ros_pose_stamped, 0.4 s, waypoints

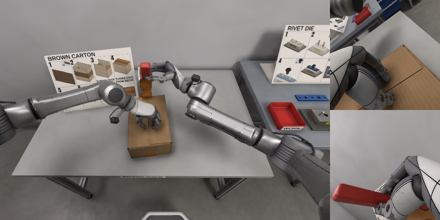R 642 69 1095, -11 99 -1, 98 11 15, 19, tips 15 28 135, 19 60 134, 7 66 135, -11 72 132. L 518 72 899, 0 -1 -100, -10 99 -1, 23, tips 16 -33 133, 24 -72 135, 6 -72 135, -11 -74 131. Base. Head 0 52. Camera 131 0 1509, 62 0 -79, 0 -100 0
right_pose: {position: {x: 0.6419, y: 0.0688, z: 1.0945}, orientation: {x: -0.430, y: -0.564, z: -0.509, w: 0.487}}
right_gripper: {position: 0.0185}
right_thumb: {thumb_x: 0.0149, thumb_y: 0.0283, thumb_z: 0.1346}
right_index: {index_x: 0.0188, index_y: 0.0602, index_z: 0.1339}
right_middle: {middle_x: 0.0070, middle_y: 0.0658, middle_z: 0.1353}
right_ring: {ring_x: -0.0115, ring_y: 0.0724, ring_z: 0.1317}
left_pose: {position: {x: 0.5179, y: 0.0716, z: 0.8994}, orientation: {x: 0.050, y: -0.999, z: 0.003, w: 0.000}}
left_gripper: {position: 0.0227}
left_thumb: {thumb_x: 0.0158, thumb_y: -0.0329, thumb_z: 0.1328}
left_index: {index_x: 0.0244, index_y: -0.0715, index_z: 0.1345}
left_middle: {middle_x: 0.0061, middle_y: -0.0722, middle_z: 0.1348}
left_ring: {ring_x: -0.0109, ring_y: -0.0743, ring_z: 0.1314}
base: {forward: 0.0000, left: 0.0000, turn_left: 0.000}
head: {pan: -0.001, tilt: 0.902}

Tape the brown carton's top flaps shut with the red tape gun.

right_pose: {position: {x: 0.5757, y: 0.0624, z: 1.0904}, orientation: {x: -0.424, y: -0.566, z: -0.515, w: 0.485}}
right_gripper: {position: 0.0036}
right_thumb: {thumb_x: 0.0129, thumb_y: 0.0754, thumb_z: 0.1116}
right_index: {index_x: 0.0211, index_y: 0.0405, index_z: 0.1252}
right_middle: {middle_x: 0.0061, middle_y: 0.0511, middle_z: 0.1288}
right_ring: {ring_x: -0.0119, ring_y: 0.0612, ring_z: 0.1282}
left_pose: {position: {x: 0.5175, y: 0.0733, z: 0.8948}, orientation: {x: 0.051, y: -0.999, z: 0.001, w: 0.001}}
left_gripper: {position: 0.0277}
left_thumb: {thumb_x: 0.0148, thumb_y: -0.0299, thumb_z: 0.1336}
left_index: {index_x: 0.0247, index_y: -0.0726, index_z: 0.1348}
left_middle: {middle_x: 0.0061, middle_y: -0.0727, middle_z: 0.1350}
